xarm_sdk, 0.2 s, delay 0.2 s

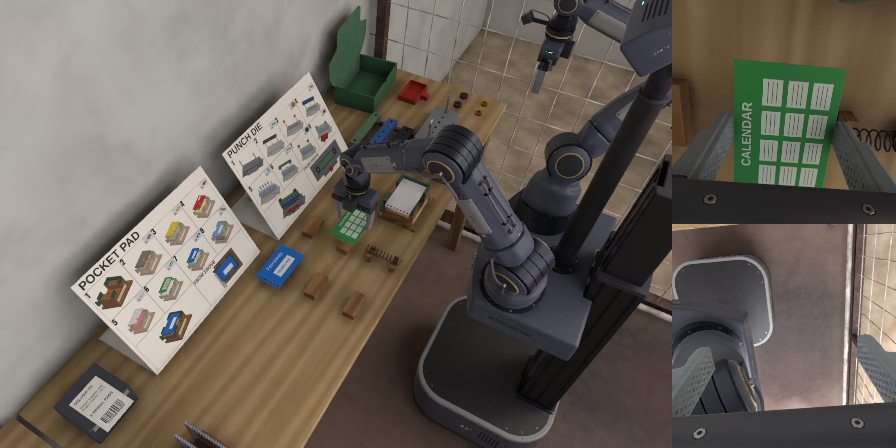R 200 -325 353, 0 0 -100, 0 -100 0, 110. L 500 169 89, 0 0 -100, -100 0 0, 76. Base. Camera 76 1013 1196, 32 -56 -77, -87 -50 0
right.set_servo_cartesian([200.5, -325.3, 353.2, 180.0, 0.1, 0.0])
right.set_gripper_position(850)
left.set_servo_cartesian([500.3, 168.8, 89.3, -179.9, -0.1, -90.1])
left.set_gripper_position(585)
base.move(0.0, 0.0, 0.0)

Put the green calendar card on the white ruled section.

right.set_servo_cartesian([200.7, -325.5, 353.1, 180.0, 0.2, 0.0])
left.set_servo_cartesian([461.6, 81.9, 106.6, -180.1, 0.0, -90.1])
left.set_gripper_position(577)
base.move(-0.1, 0.1, 0.0)
